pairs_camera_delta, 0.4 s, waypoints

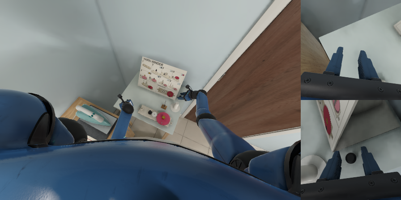R 292 -37 996, -49 3 87, 61 -70 37, 46. L -216 19 882, -30 -19 93, 90 -39 21, 36. Base. Head 9 62. Camera 905, 0 -47 -88

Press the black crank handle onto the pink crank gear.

R: position x=-1 y=+0 z=+0 grip=-46 | L: position x=+0 y=+0 z=+0 rotation rx=-0.1 ry=+0.1 rz=+0.1 | base forward=+0 left=+0 turn_left=+0.0 | head pan=-0.1 tilt=+0.0
